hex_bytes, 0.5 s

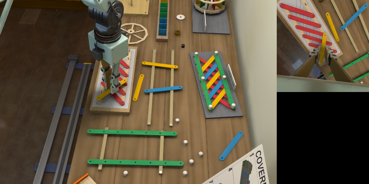R -106 1016 990, 0 100 0, 70 0 -71, 17. Camera 1079, 0 73 69, 100 0 0

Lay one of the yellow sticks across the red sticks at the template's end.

8027F889C800800800EA6
